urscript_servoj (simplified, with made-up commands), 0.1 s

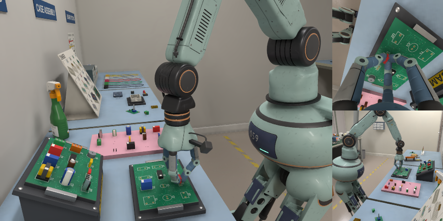R joints -19 35 112 -5 26 28, 412 151 41, -1 0 -100, 100 -8 -1, 0, tips 0 -10 145, 5 4 145, -6 4 145. Torso joints 287. Base. Camera 587 687 400, -25 -92 -31, -96 27 -3
servoj([-0.3337, 0.6146, 1.9618, -0.0905, 0.4586, 0.4972])
rq_move(255)
set_thumb([0.000, -0.010, 0.145])
set_index([0.005, 0.004, 0.145])
set_middle([-0.006, 0.004, 0.145])
set_torso([0.287])
set_base([0.000, 0.000, 0.0000])

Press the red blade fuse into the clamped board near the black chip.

servoj([-0.3329, 0.6346, 1.9560, -0.0928, 0.4451, 0.4990])
rq_move(210)
set_thumb([0.000, 0.013, 0.131])
set_index([-0.022, -0.013, 0.121])
set_middle([0.020, -0.012, 0.122])
